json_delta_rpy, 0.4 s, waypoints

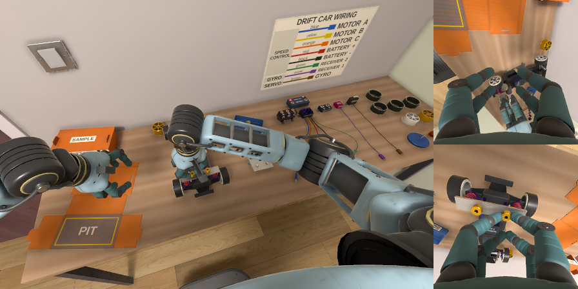R 441 -35 136, 16 4 -99, -22 97 0, 10, tips 18 -12 131, 19 14 131, -19 6 130, -19 -6 130. L 434 140 202, 37 -26 -89, 88 -22 43, 36, tips 19 26 131, 19 -26 131, -19 -26 132, -19 26 131. Base. Head -17 53. Camera 125 -21 656, 58 -18 -80, -29 -96 0

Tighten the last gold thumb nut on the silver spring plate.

{"right": {"position": {"x": -0.9, "y": 3.3, "z": 1.7}, "rotation": {"roll": -0.1, "pitch": 0.0, "yaw": 7.4}, "grip": 0.14, "thumb": {"thumb_x": -0.1, "thumb_y": -3.4, "thumb_z": 0.1}, "index": {"index_x": 0.0, "index_y": 3.4, "index_z": 0.3}, "middle": {"middle_x": 0.0, "middle_y": 3.4, "middle_z": 0.1}, "ring": {"ring_x": 0.0, "ring_y": -3.4, "ring_z": 0.1}}, "left": {"position": {"x": 0.2, "y": 0.0, "z": -0.1}, "grip": 0.33, "thumb": {"thumb_x": 0.0, "thumb_y": -0.6, "thumb_z": 0.0}, "index": {"index_x": 0.0, "index_y": 0.3, "index_z": 0.0}, "middle": {"middle_x": 0.0, "middle_y": 0.4, "middle_z": 0.0}, "ring": {"ring_x": 0.0, "ring_y": 0.3, "ring_z": -0.1}}}
